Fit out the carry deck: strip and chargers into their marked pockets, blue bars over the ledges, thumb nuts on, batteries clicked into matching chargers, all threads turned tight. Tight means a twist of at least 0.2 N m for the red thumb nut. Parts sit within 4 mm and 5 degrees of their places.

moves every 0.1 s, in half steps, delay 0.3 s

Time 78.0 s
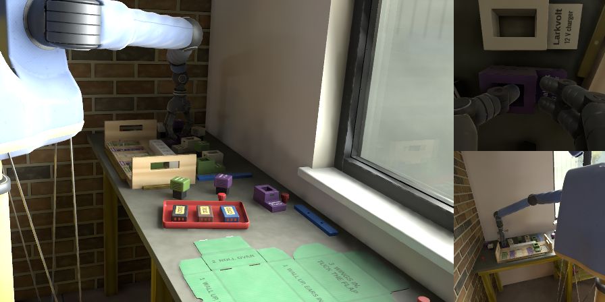C516 R458649818500600500416500445026t500475676i515524678m485524678e469528714

R497496498t500514496i500489497m500489497
Rt500524490i500481493m500481493
Rt500527487i500479491m500478491
R497492498i500479491
R497474498
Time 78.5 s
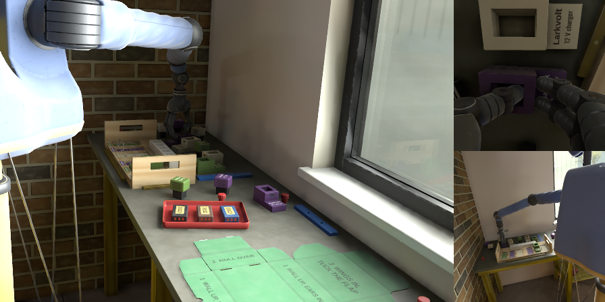C516 R458649818500600500416500445012t500482676i515516677m485517677e469528714

R497452498
R494424494
R487408487
R463420464498504499500e521432489
R437448441498506499500e524428484
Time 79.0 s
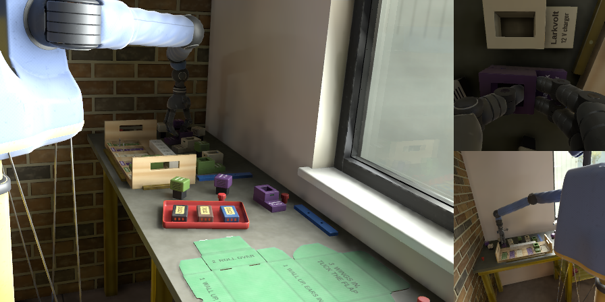C516 R458644818500600500416500445009t500484676i515515677m485516677e471524713

R426468429498508499500e525448482
R421482426499510502500e524476484
R421490426498510503500e524490484
R421490426498508503500e511474490
R421490426497508501500e503476495
